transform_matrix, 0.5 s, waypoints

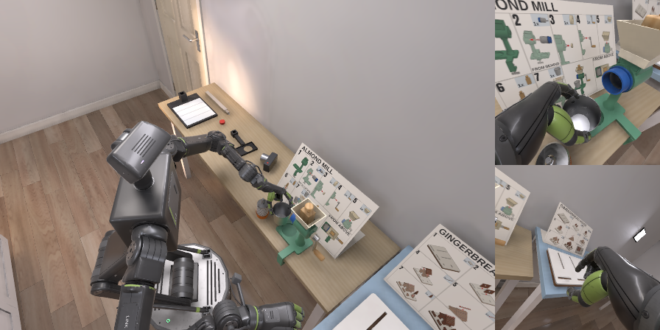R 461 -414 242, 47 -1 -88, 88 -1 47, 22, tips 15 21 124, 15 73 126, 6 43 74, -10 41 66, -22 39 60. L 519 49 95, 15 -62 -77, -97 -25 1, 70, tips 14 -5 124, 23 -92 125, 6 -90 125, -10 -43 56, -22 -42 51. Base. Camera 313 -629 1166, 6 66 -75, 100 -9 0
right matrix: 0.013 0.881 0.473 0.461 1.000 -0.010 -0.009 -0.414 -0.003 0.473 -0.881 0.242; gripper: 0.022; thumb: 0.015 0.021 0.124; index: 0.015 0.073 0.126; middle: 0.006 0.043 0.074; ring: -0.010 0.041 0.066; little: -0.022 0.039 0.060
left matrix: 0.200 -0.968 0.153 0.519 -0.741 -0.251 -0.623 0.049 0.641 0.011 -0.767 0.095; gripper: 0.070; thumb: 0.014 -0.005 0.124; index: 0.023 -0.092 0.125; middle: 0.006 -0.090 0.125; ring: -0.010 -0.043 0.056; little: -0.022 -0.042 0.051
base: 0.000 0.000 0.000

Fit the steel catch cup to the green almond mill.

right matrix: 0.013 0.881 0.473 0.461 1.000 -0.010 -0.009 -0.414 -0.004 0.473 -0.881 0.242; index: 0.015 0.072 0.126; middle: 0.006 0.043 0.075; little: -0.021 0.039 0.060
left matrix: 0.206 -0.968 0.146 0.528 -0.748 -0.252 -0.614 0.040 0.631 0.018 -0.775 0.096; gripper: 0.055; thumb: 0.017 -0.040 0.119; index: 0.023 -0.074 0.126; middle: 0.006 -0.073 0.122; ring: -0.011 -0.043 0.056
